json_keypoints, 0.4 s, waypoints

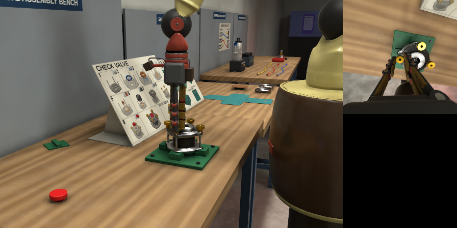R 485 55 116, 0 0 -100, -11 -99 0, 24. Base. Camera 424 966 390, 8 -96 -26, -100 -8 0
{"arm": {"points": [484.4, 55.6, 235.7, 486.9, 76.9, 115.6, 482.1, 33.5, 115.7]}, "base": [0.0, 0.0, 0.000]}

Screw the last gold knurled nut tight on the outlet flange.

{"arm": {"points": [484.8, 53.6, 236.4, 487.8, 62.9, 116.4, 481.6, 43.8, 116.4]}, "base": [0.8, 0.1, 0.000]}
